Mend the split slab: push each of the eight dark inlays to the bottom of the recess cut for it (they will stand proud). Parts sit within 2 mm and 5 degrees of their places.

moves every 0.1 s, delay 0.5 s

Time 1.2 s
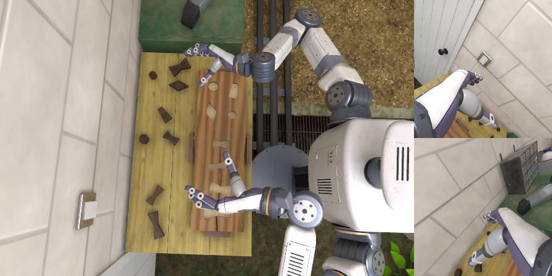C581 R493708343417545468463500593096t515488623i521606624m504606625r487607622l472604602e591725390 L503659256442535574573483566096t515512623i521394624m504394625r487393622l472396602e540656159

hold
R500497500 L500497500
R500490500e500491500 L500491500e500491500
R500482500e500482500 L500482500e500482500
R500475500e499476500 L500475500e500476500
R501474500e498477500 L501473500e501476500
R500476500e498478500 L500476500e501478500
R500480500e500480500 L500480500e500480500
R499482500e501480500 L499482500e499480500
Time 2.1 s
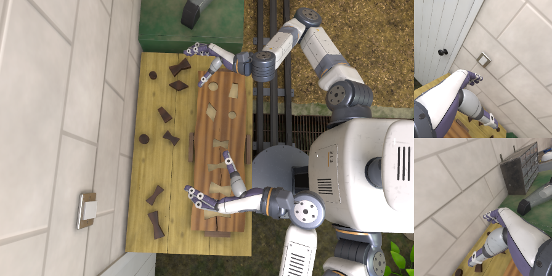C581 R493706343417545468463500593096t515488623i521606624m504606625r487607622l472604602e591724390 L503657256442535574573483566096t515512623i521394624m504394625r487393622l472396602e540655159

R500487500e504481500 L500487500e499483499
hold
hold
hold
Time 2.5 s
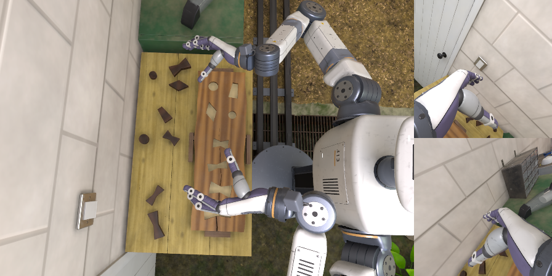C581 R493697343417545468463500593096t515488623i521606624m504606625r487607622l472604602e591715390 L503647256442535574573483566096t515512623i521394624m504394625r487393622l472396602e541645159

L499499500
hold
hold
Li499500500m500504500
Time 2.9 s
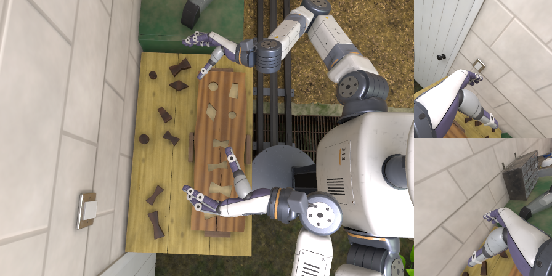C581 R493691343417545468463499593096t515488623i521606624m504606625r487607622l472604602e592707390 L503642256442535574573483566096t515512623i521394624m504394625r487393622l472396602e540638159

Li498500500m500524497r500516501l500505502
Li496500500m501550480r500543492l502529507
Li495500500m502554456r502562465l506558491
Lm502533457r503547448l507558463
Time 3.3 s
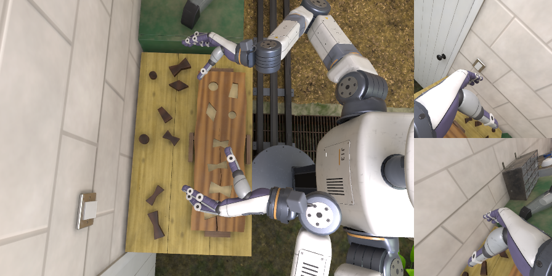C581 R493691343417545468463500593096t515488623i521606624m504606625r487607622l472604602e592708390 L503642256442535574573483566096t515512623i521394624m504394625r487393622l472396602e540639159

Lm501512474l505532455
Ll501507468
Lm500501495l500500490
R500499499 Lr500499496l500499495
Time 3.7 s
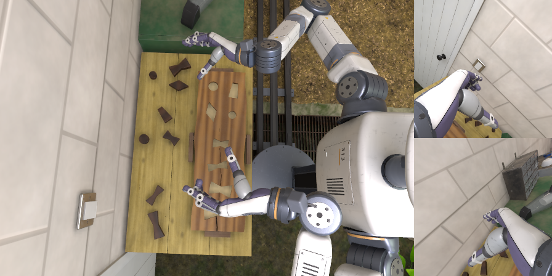C581 R493691343417545468463500593096t515488623i521606624m504606625r487607622l472604602e592708390 L503642256442535574573483566083t515512623i518395624m505434614r487426618l473415608e540638159

R499494493 Lr500500498l501500498
R499487485 Lr500500498
R498478475 Lr500500498l500500499
R497470466
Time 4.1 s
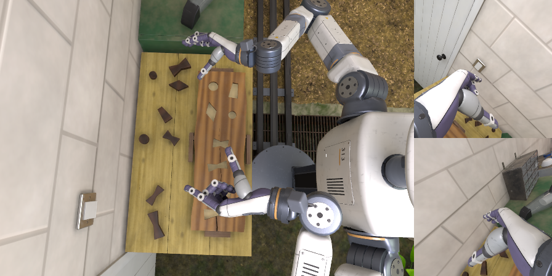C581 R493691343417545468463500593096t515488623i521606624m504606625r487607622l472604602e592708390 L503642256442535574573483566071t515512623i515396624m506456578r490460570l479462563e540638159

R496469465
R496474469
R498481477
R500486485
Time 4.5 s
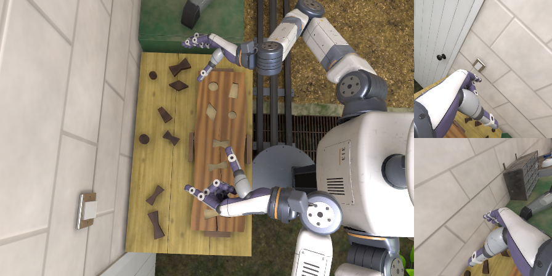C581 R493688339417545468464500593096t515488623i521606624m504606625r487607622l472604602e587709388 L503642256442535573573483566071t515512623i515396624m506456574r490460567l479462560e540638159

R500493493
Re497496499
hold
hold
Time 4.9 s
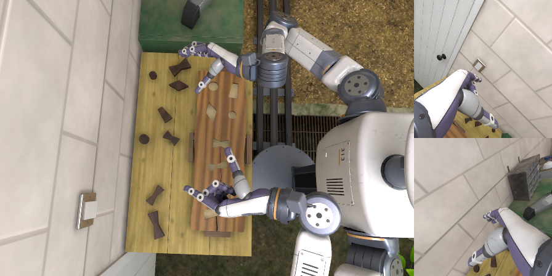C581 R492676326417545468464499593096t515488623i521606624m504606625r487607622l472604602e564710377 L503642256442535573573483566071t515512623i515396624m506456574r490460566l479461560e540638159

R500500500
B500498500
B500492500
B500481500
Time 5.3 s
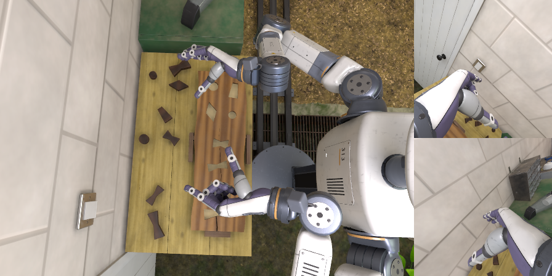C581 R492674323417545468464499593096t515488623i521606624m504606625r487607622l472604602e558708373 L503642256442535574573483566071t515512623i515396624m506456574r490460566l479461560e540638159

B500469500
B499458500
B499448500
B500441500
B500435500
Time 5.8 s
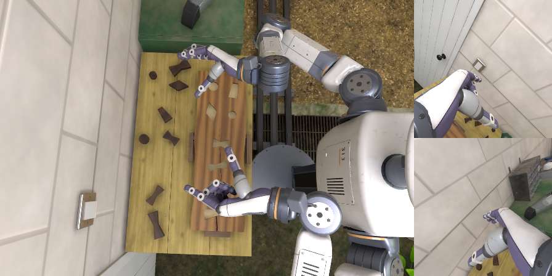C581 R492674323417545468463499593096t515488623i521606624m504606625r487607622l472604602e558708375 L503642256442535574573483566071t515512623i515396624m506456574r490460566l479461560e540638160

B499432500
R500500500 B499430501
B500432501
B500434500
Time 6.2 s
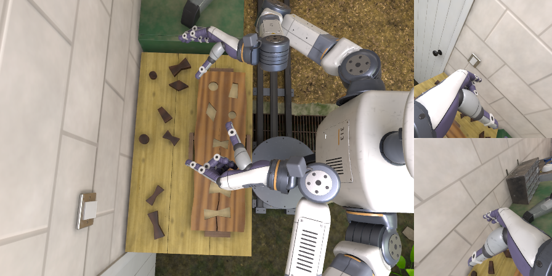C581 R493674339417545468464499593096t515488623i521606624m504606625r487607622l472604602e559708391 L504642273442535574573483566071t515512623i515396624m506456574r490460566l479461560e541638176

B499438500
B499445500
B500453500
B500462500
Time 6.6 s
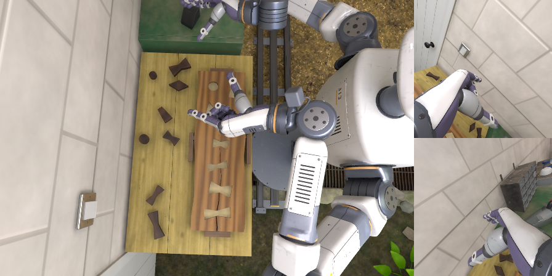C581 R494674368417545468463500593096t515488623i521606624m504606625r487607622l472604602e560708418 L505642301442535574573483566071t515512623i515396624m506456574r490460566l479461560e543638204

B499473500
B500485500
hold
hold
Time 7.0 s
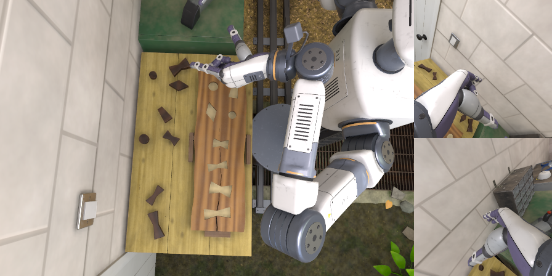C581 R495674394417545467463500593096t515488623i521606624m504606625r487607622l472604602e561708444 L506642327442535573573483566071t515512623i515396624m506456574r490460566l479461560e544638229

hold
hold
hold
hold
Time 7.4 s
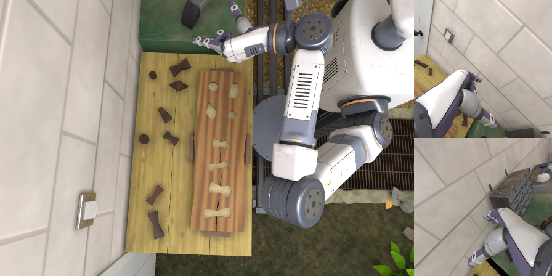C581 R496674406417545467463500593096t515488623i521606624m504606625r487607622l472604602e562708457 L507642340442535573573483566071t515512623i515396624m506456574r490460566l479461560e544638242

hold
hold
hold
hold
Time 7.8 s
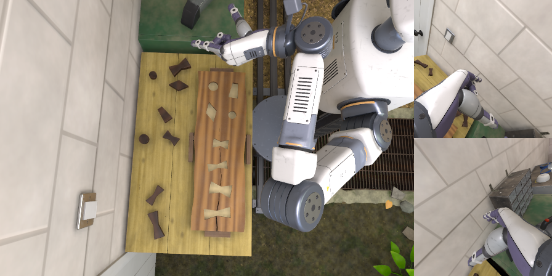C581 R495674405417545468463499593096t515488623i521606624m504606625r487607622l472604602e562708456 L507642338442535573573483566071t515512623i515396624m506456574r490460566l479461560e544638242

hold
L500501502501500499500
L501504503502502497500
L502508506505503494500
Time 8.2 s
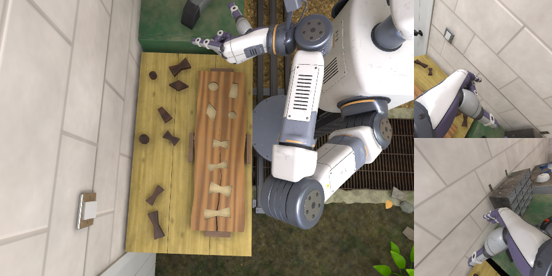C581 R495674406417545467463500593096t515488623i521606624m504606625r487607622l472604602e562708457 L507642339442535573573483566071t515512623i515396624m506456574r490460566l479461560e544638242

L504512509508505490500e498506498
L506516514511507485500e497509497
L509518518514508481500e496512496
L513519521517509477500e494515497
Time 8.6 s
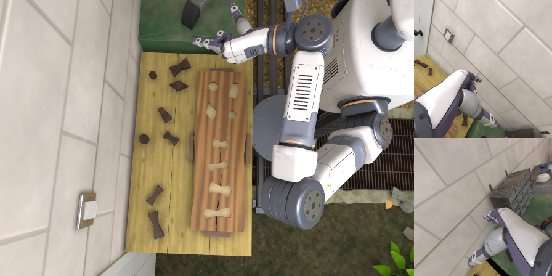C581 R495674406417545467463500593096t515488623i521606624m504606625r487607622l472604602e562708457 L507642339442535573573483566071t515512623i515396624m506456574r490460566l479461560e544638242

L517519523521509473500e494517495
L520516523524509469500e494521494
L524511523527508464500e494523494
L525503523530507460500e495524493
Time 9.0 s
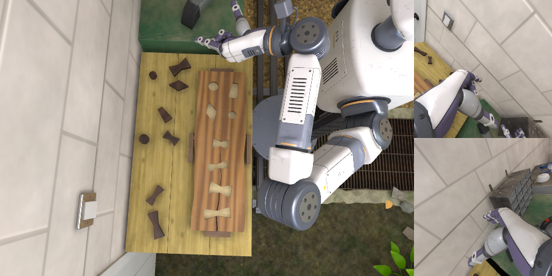C581 R495674406417545467463500593096t515488623i521606624m504606625r487607622l472604602e562708457 L509647343452534581574466558071t515512623i515396624m506456574r490460566l479461560e543641241

L525494521533506455500e495528493
L522484517534505451500e496529493
L516474512536503446500e496533492
L505465505538501443500e498533492
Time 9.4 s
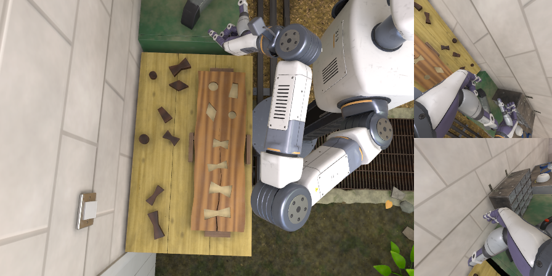C581 R495674406417545467463500593096t515488623i521606624m504606625r487607622l472604602e562708457 L516654353473522594559427534071t515512623i515396624m506456574r490460566l479461560e540648240

L493461496538500440500e500533492
L478459487538498437500e502535490
L462461478539497434500e503536493
L448469470539496433500
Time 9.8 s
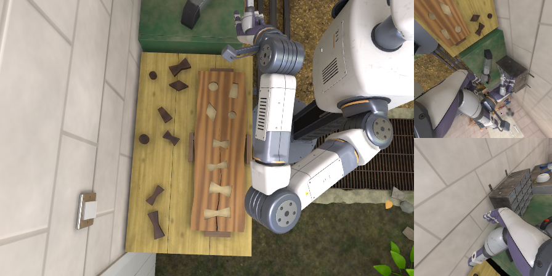C581 R495674406417545467463500593096t515488623i521606624m504606625r487607622l472604602e562708457 L527651362485490598505401491071t515512623i515396624m506456574r490460566l479461560e538658237

L436481462538495434500
L427496454538494433500
L423513450538492435500
L423531447537491436500e510531494
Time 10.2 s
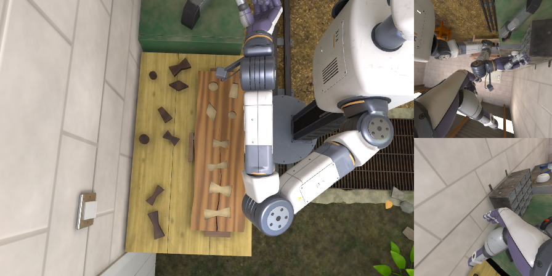C581 R496674406417545467463500593096t515488623i521606624m504606625r487607622l472604602e562708457 L524634361461461584436446445071t515512623i515396624m506456574r490460566l479461560e538671234

L428547447535490438500e511530494
L436561448533488441500
L447572450531487443500
L461578454529486447500
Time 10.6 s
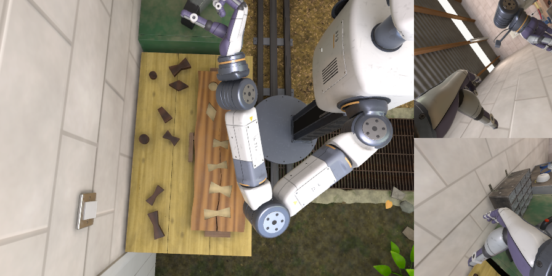C581 R495674406417545467463500593096t515488623i521606624m504606625r487607622l472604602e562708457 L498627345424478561437548439071t515512623i515396624m506456574r490460566l479461560e541684230

L473581458526486450500
L484579463522486454500
L494573469519486459500
L502568474516487462500
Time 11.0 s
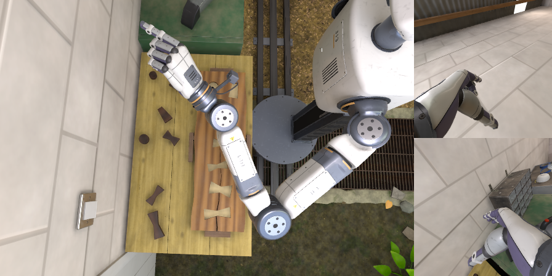C581 R495674406417545467463500593096t515488623i521606624m504606625r487607622l472604602e562708457 L471642326416518551502595469071t515512623i515396624m506456574r490460566l479461560e545696227

L508559479513488467500
L510548483510490473500e508511498
L511540487508492478500
L510530490506494483500
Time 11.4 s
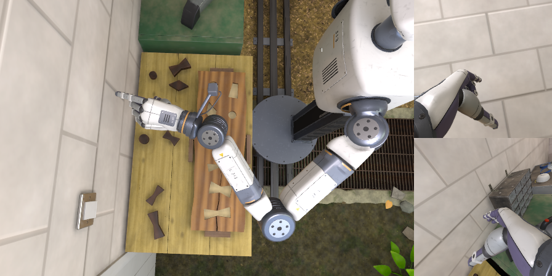C581 R495674406417545467463500593096t515488623i521606624m504606625r487607622l472604602e562708457 L457675307434554552568572512071t515512623i515396624m506456574r490460566l479461560e551704225

L508520493503496488500
L505511497502498493500
L502505499501499497500
hold
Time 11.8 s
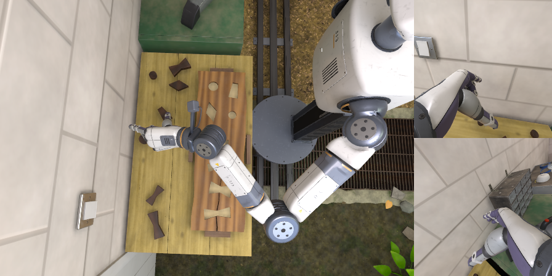C581 R495674406417545467463500593096t515488623i521606624m504606625r487607622l472604602e562708457 L460704297459571557589520540071t515512623i515396624m506456574r490460566l479461560e555708223

hold
hold
L495509501t500489501i500512501
L490521501
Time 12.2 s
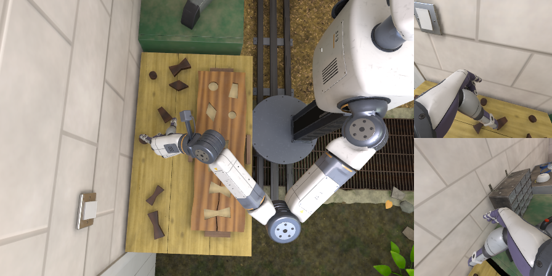C581 R495674406417545467463499593096t515488623i521606624m504606625r487607622l472604602e562708457 L464713294468574559589502546071t515512623i515396624m506456574r490460566l479461560e557710222

L483535502t500486501i500512500
L478543502t500488500i500509500
L476550502t500494500i500505500
L475551502499500500500t500495500i500504500
L475551502t500494500i500505500
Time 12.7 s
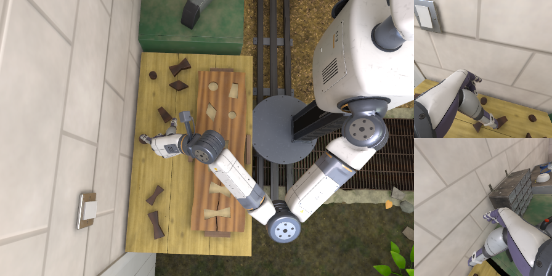C581 R496674406417545467463499593096t515488623i521606624m504606625r487607622l472604602e562708457 L464715294468574559588500547067t515510624i515399625m506456574r490460566l479461560e557711223

L475550502t501479498i501520498m500500497r500499498l500499498e493514519
L476550502t500494500i500507500m500500499r499500500l501500500e493513520
L478547502t500505500i500494500m500500501r500500501l500500501e492512522
L482542501e494511520
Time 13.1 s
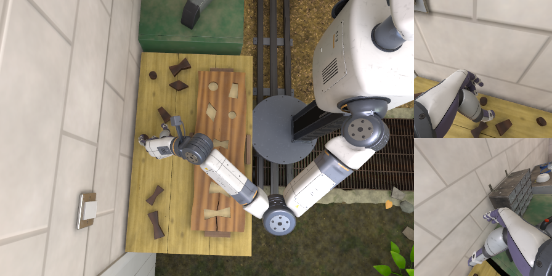C581 R495674406417545468463499593096t515488623i521606624m504606625r487607622l472604602e561708457 L455731294469574560589500546044t515494624i515414626m506456574r490460566l479461560e556717227

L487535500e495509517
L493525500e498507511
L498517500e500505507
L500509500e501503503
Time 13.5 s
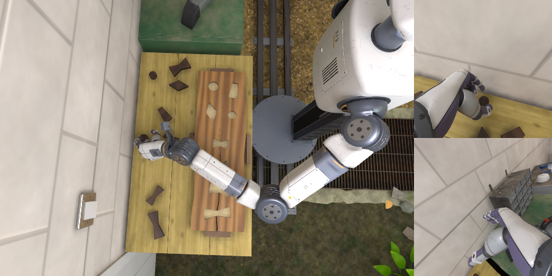C581 R495674406417545468463499593096t515488623i521606624m504606625r487607622l472604602e561708457 L445752295469575559589500546023t516480624i516428625m506456573r490459565l479461558e554723235

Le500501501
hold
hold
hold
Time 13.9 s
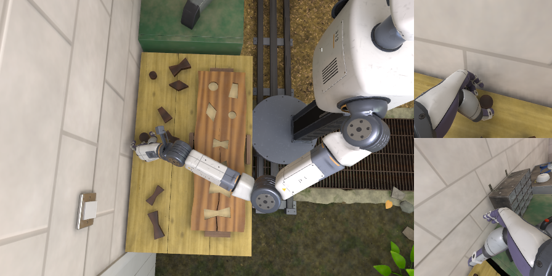C581 R495674406417545468463500593096t515488623i521606624m504606625r487607622l472604602e561708457 L440766296469575559589500546039t515490624i515416625m506456575r490460566l478461560e551727242

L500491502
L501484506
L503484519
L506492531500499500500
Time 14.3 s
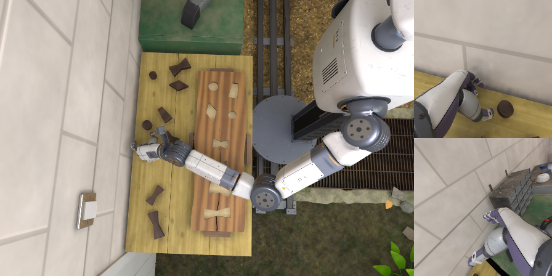C581 R495674406417545467463499593096t515488623i521606624m504606625r487607622l472604602e562708457 L440769296469575559589500546040t515491624i515416625m506456575r490460566l478461560e552728243

L506502533
L504510526
L502514515
L501513505
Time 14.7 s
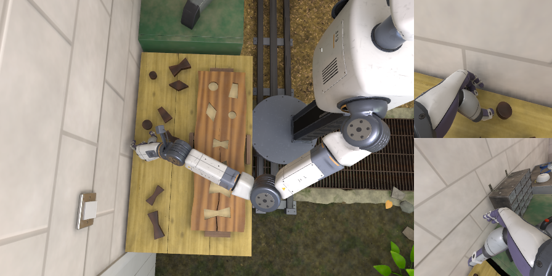C581 R495674406417545467463499593096t515488623i521606624m504606625r487607622l472604602e562708457 L440767296469575559589500546040t515491624i515416625m506456575r490460566l478461560e551727243

L501508500
hold
L500500500
hold
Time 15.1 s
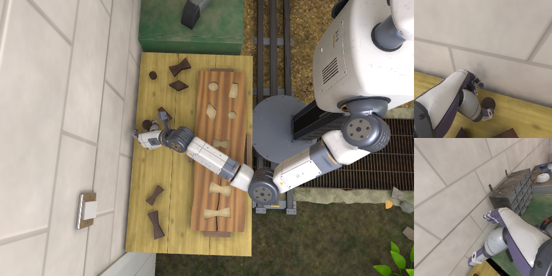C581 R495674406417545467463500593096t515488623i521606624m504606625r487607622l472604602e562708457 L442766308468575559588500547040t515491624i515416625m506456575r490460566l478461560e550731249

hold
L501503502501500500500
L501505504
L501506504e499499501
L500505502500501500500e499498500
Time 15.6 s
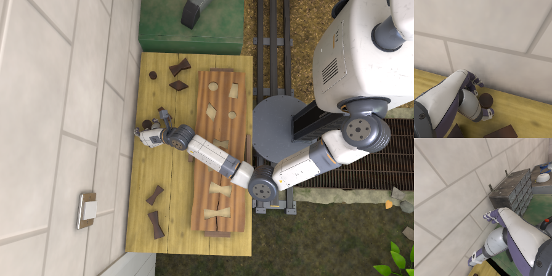C581 R495674406417545467463500593096t515488623i521606624m504606625r487607622l472604602e562708457 L442769309468575559588500547040t515491624i515416625m506456575r490460566l478461560e551732250

Le499499499
hold
L500500500
hold
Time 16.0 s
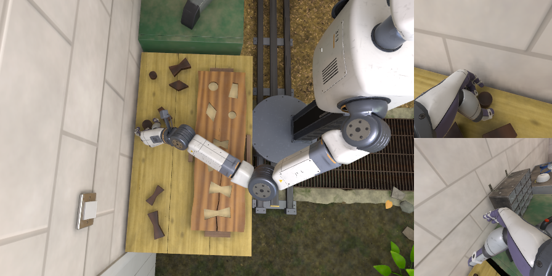C581 R495674405417545467463499593096t515488623i521606624m504606625r487607622l472604602e562708457 L442770310468574559588500547040t515491624i515416625m506456575r490460566l478461560e551733251

hold
L500503500t500494500i500505500
L500506500
L500507500t500494500i500505500
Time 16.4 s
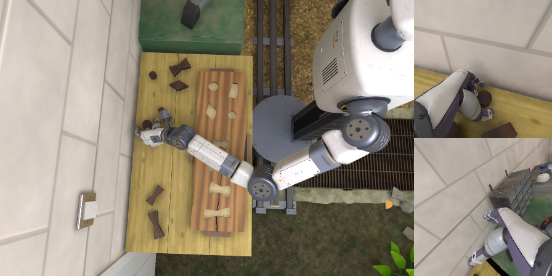C581 R495674406417545467463499593096t515488623i521606624m504606625r487607622l472604602e562708457 L442772311469574560589500546040t515491624i515416625m506456575r490460566l478461560e551732251

L500505500t500496500i500505500
Lt500497500i500505500
Lt500497500i500505500
Lt500496500i500505500
Lt500496500i500505500
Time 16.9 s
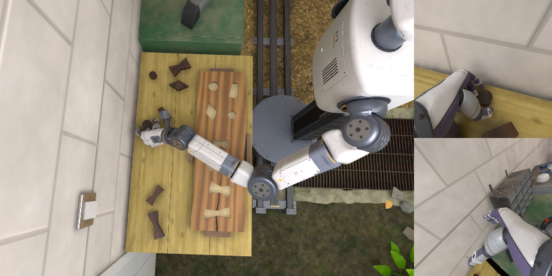C581 R495674406417545467463500593096t515488623i521606624m504606625r487607622l472604602e561708457 L442773311469574559589500546033t515486624i515420625m506456575r490460566l478461560e551733251

Lt500496500i500505500
Lt500495499i500506499l501500499
Lt501480495i502520494m500500497r500500497l501500498
Lt503466489i505533488l501500497
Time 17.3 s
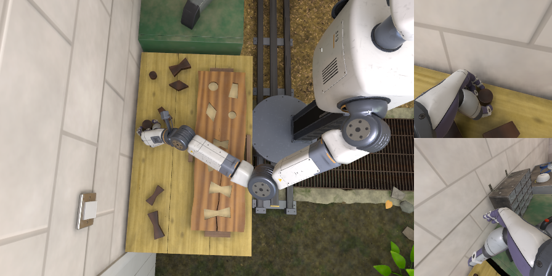C581 R495674406417545467463500593096t515488623i521606624m504606625r487607622l472604602e561708457 L442774311469574560589500546027t515483624i516425625m506456575r490460566l478461560e551733252

Lt504462486i506536485m500500497r500500497
L500495500t504461485i507537484m500500497r500500497l501500497
L501485501m500500497r500500497
L508475504m500500497r500500497l500500498
L520470511m500500497r500500497l500500498
L531473517
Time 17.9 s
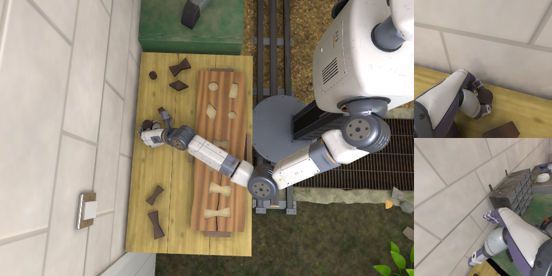C581 R495674406417545467463500593096t515488623i521606624m504606625r487607622l472604602e561708457 L442774311469574560589500546020t515478624i514430625m506456572r490460564l479461558e551733252

L539480522m500500497r500499497l500499498e513507491
L545489525e515510494
L546496526499500499500m500500497l500499498e516512498
L548499527t503462485m500499498r499499499l500499499e516515502
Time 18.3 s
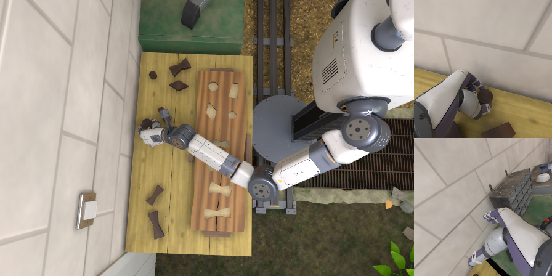C581 R495674406417545467463500593096t515488623i521606624m504606625r487607622l472604602e561708457 L443769311469574560589500546020t515478624i515430625m506456569r491460561l479461555e551732250

L546499527e516515504
L546500527e515515506
L547499527m500500499r500498499l500499499e515515509
L547500526e515515511
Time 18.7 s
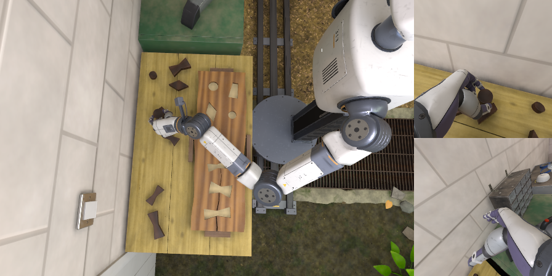C581 R496674406417545467463500593096t515488623i521606624m504606625r487607622l472604602e562708457 L456760318469574559588500547020t515478624i515430625m506456566r491460558l479460553e556735246

L547499527e514515513
L545500526499500500500e513514515
L544500525e513514517
L538502522e513512516
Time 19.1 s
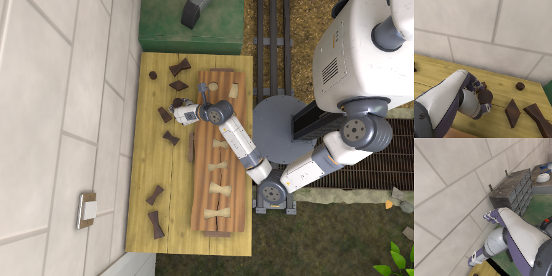C581 R495674406417545467463500593096t515488623i521606624m504606625r487607622l472604602e562708457 L477759331469575559588500547020t515478624i515430625m506455563r490459557l478459552e563741248

L532504518e512510513
L522507513
L512510506
L504509503
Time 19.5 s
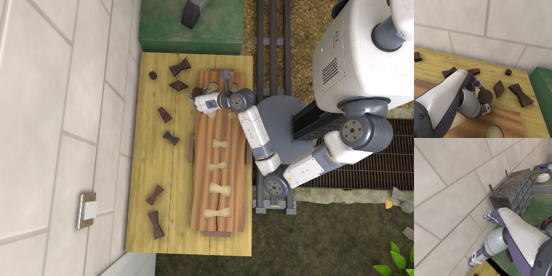C581 R495674406417545467463499593096t515488623i521606624m504606625r487607622l472604602e562708457 L496759341469575558588500547020t515478624i515430625m506455562r490457556l478458551e569748253

L501505501
L500502500
hold
hold
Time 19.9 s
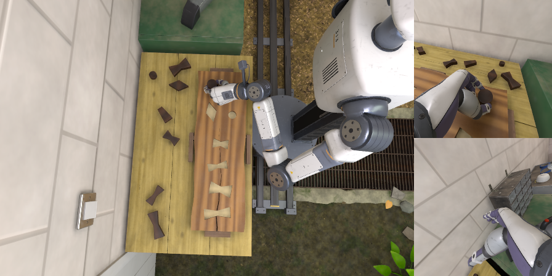C581 R496674406417545467463500593096t515488623i521606624m504606625r487607622l472604602e562708457 L510761349469575558588500547020t515478624i515430625m506455562r490457556l478458551e574752259

L499502500
L498505500500500499500
L499506500
L500506500
